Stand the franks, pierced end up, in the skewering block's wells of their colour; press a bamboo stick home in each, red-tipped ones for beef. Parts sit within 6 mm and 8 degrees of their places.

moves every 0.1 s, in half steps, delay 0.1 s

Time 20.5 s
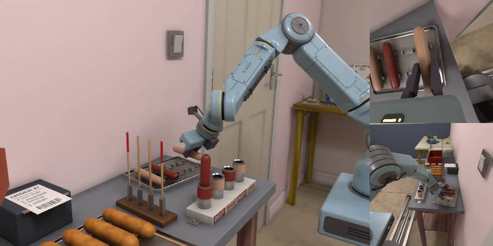C514 R506580489459582540564494577021e581493509

R516452482529450481506e524478498
R520454473536436475505e525478495
R524458470544428471500e522480495
R527462467548424468500e519482495
R530464464553422467500e518484493
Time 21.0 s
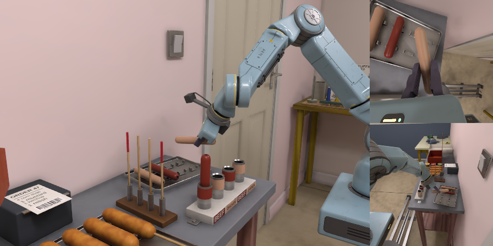C514 R513569481452577543501452588021e588488508

R531468462556422464500e515486490
R532470460557424463500e513488487
R534472459560424463500e511488485
R534474459562424462500e508490485
R534476459563428463500e506492485
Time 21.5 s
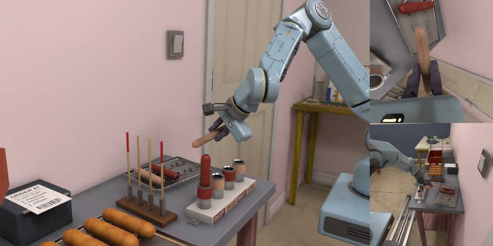C514 R521561471445570546439429535021e591484505

R534478459565428462500e503494485
R532482460565430462500e500496484
R529486463565432462500e495500488
R527488464563434463500e494502489
R526490468560440466500e491504492
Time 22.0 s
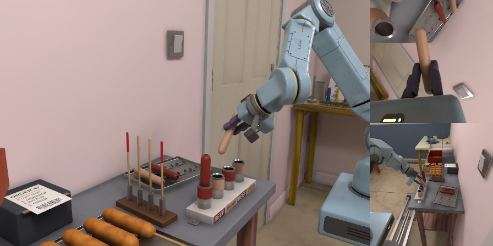C514 R530556460436562546425466443021e591484502

R522496474555446470500e489506493
R516500479545456476500e489508493
R512504483534466482500e488508495
R507510489521480491500e488508495
R503514497
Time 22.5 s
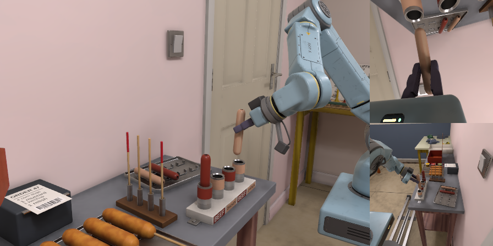C514 R534558456432558545445500416021e588485500

R501512502
R500506500
hold
hold
hold
R500508500500500497500
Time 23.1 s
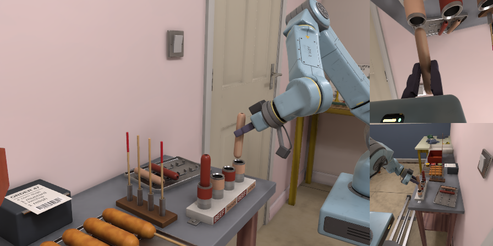C514 R534559456432558545445500416021e587486500

R502516499
R502522499500500497500
R500528500
R500540500e472522495
R500550500e465528492
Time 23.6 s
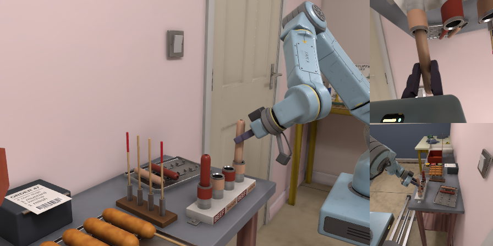C514 R534566455433559545445501416021e583489498

R498546501e470526491
R498532501e478518492
R498522501
R500514500500500500510
hold
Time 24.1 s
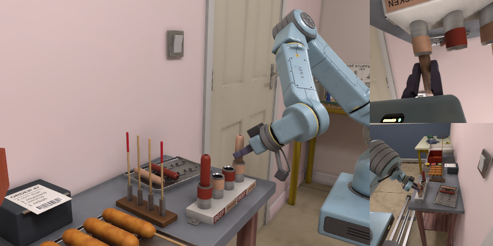C514 R534574455433559545445501416021e577494497

hold
hold
hold
hold
hold
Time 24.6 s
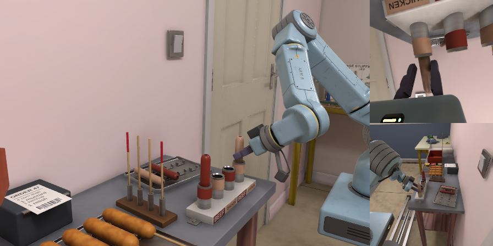C514 R534574455433559545445501416031e577494496

R503494495
R507486489
R511472485
R513458484497502503500e529474494
R510446487485516507500e537468495
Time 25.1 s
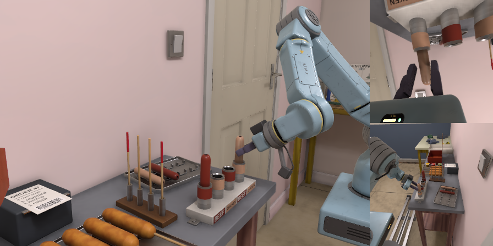C514 R537567452433559545444499417031e581490495

R502442493470530514500e546462496
R492442499458544522500e546464496
R481446503451552528500e541470497
R468456508445558530500e532480497
R459464513440564534500e523486499
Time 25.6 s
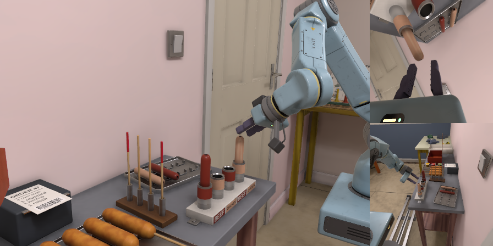C514 R533554452440564547421459454031e592481494

R451478520437568537500e508494501
R447492523438570538500e498502501
R441506529438572538500e487508503
R439518530441572539500e478514505
R439528533441574539500e471520506
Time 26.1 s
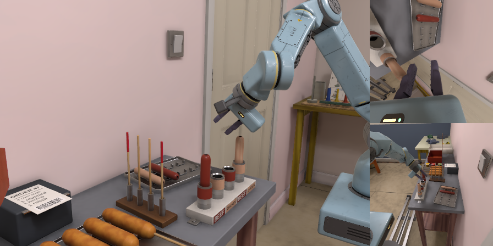C514 R516553460448572546445431547031e591482494

R437540534441576539500e465526505
R436546532443576537500e461530504
R439552530445578538500e459534500
R443554529448578535500e457536499
R444556526450576534500e458536496
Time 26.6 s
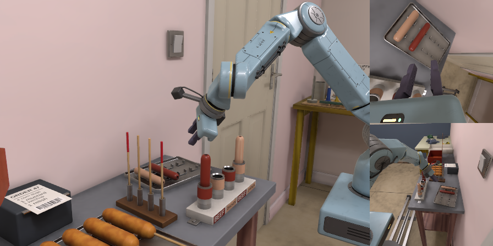C514 R501565467455578543513459590031e580491494

R450556524456572531500e462536495
R458554519462566529500e464534494
R466548515468558524500
R475540510476546518500
R487532506485526510500
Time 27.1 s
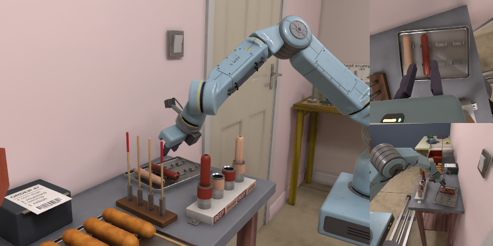C514 R490578472460582541569497573031e571499492

R497522503
R500510500
R502506499
hold
hold
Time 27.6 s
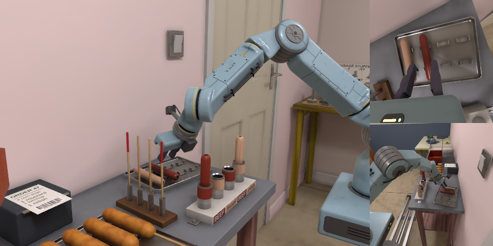C514 R490581473460583540571500570031e570500492

hold
R498520501
R497538503
R494550502
R494546499501500502500
R496536498e483524501
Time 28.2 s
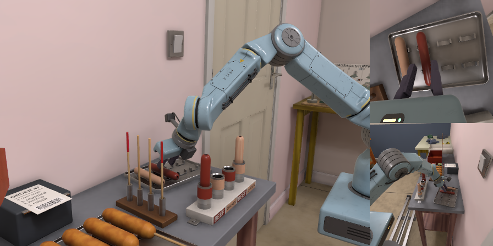C514 R489589473461583540571500570031e566505491

R496522495500498500487e490516503
R496510498
R499504498500500500500
hold
R500500500
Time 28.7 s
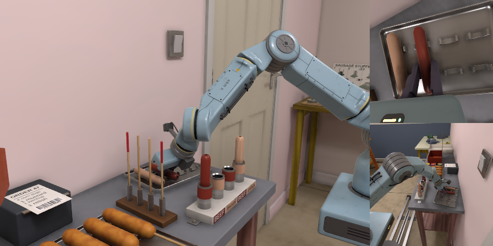C514 R488594472460582540571500571021e565507492

hold
R500500500500500500495
hold
hold
R500490500
R500474500
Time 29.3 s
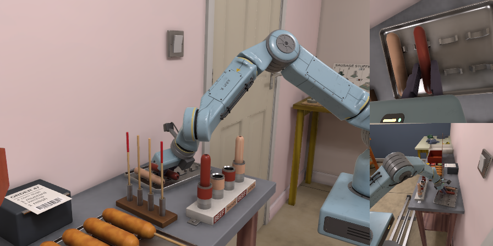C514 R488594472460582540571500571021e565507492

R500454500
R502444499502498499500
R506440495511482494500
R512444490520464486500e522476508
R520450483529448479500e522476511
